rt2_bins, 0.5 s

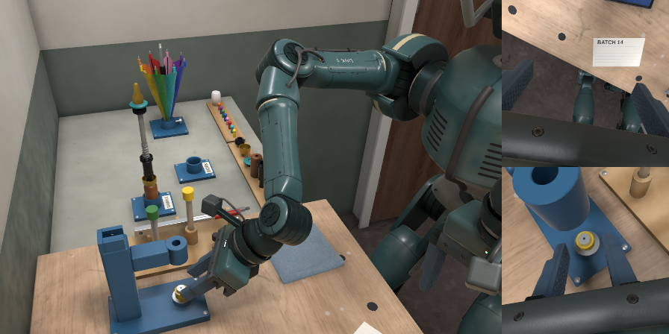R 623 -121 863, 54 -44 -72, -64 -76 -1, 38. L 443 224 1030, 0 0 -100, 0 -100 0, 110. Base. Camera 824 343 1440, -46 -68 -57, -83 55 1

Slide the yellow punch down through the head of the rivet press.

0 86 94 181 142 150 163 167 128 128 128 128 128 128 0 128 128 128
